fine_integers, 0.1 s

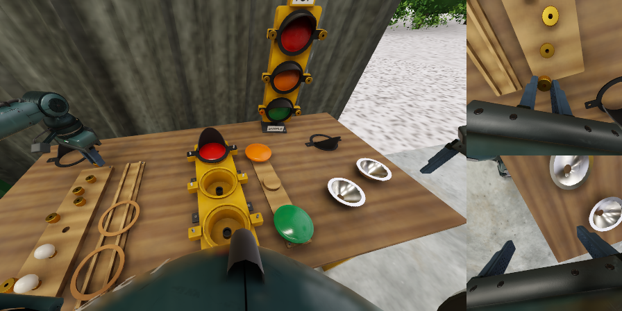R 321 -448 1026, 0 0 -100, 100 5 0, 110. L 464 497 915, 0 0 -100, 27 96 0, 23. Base. Head 3 44. Camera 111 5 1307, 72 4 -69, 5 -100 0
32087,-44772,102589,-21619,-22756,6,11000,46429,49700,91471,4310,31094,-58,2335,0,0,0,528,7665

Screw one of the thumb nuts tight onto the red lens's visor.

32118,-44781,102588,-21615,-22753,3,11000,46986,45024,93571,-197,31471,-78,0,-12,-4,0,525,7655
